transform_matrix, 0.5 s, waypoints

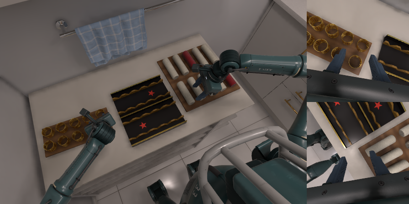R 431 -173 211, 12 28 -95, 94 -34 2, 54. L 532 264 136, 64 11 -76, 17 -99 0, 55. Base. Camera 168 171 893, 40 -20 -90, -44 -90 0
right matrix: 0.317 0.941 0.120 0.431 0.898 -0.339 0.282 -0.173 0.306 0.018 -0.952 0.211; gripper: 0.054
left matrix: 0.752 0.168 0.638 0.532 0.127 -0.986 0.110 0.264 0.647 -0.001 -0.762 0.136; gripper: 0.055
base: 0.000 0.000 0.000

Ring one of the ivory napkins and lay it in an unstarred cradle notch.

right matrix: 0.793 0.426 0.437 0.451 0.380 -0.905 0.191 -0.187 0.477 0.014 -0.879 0.142
left matrix: 0.752 0.169 0.637 0.532 0.130 -0.986 0.108 0.263 0.646 0.001 -0.763 0.113
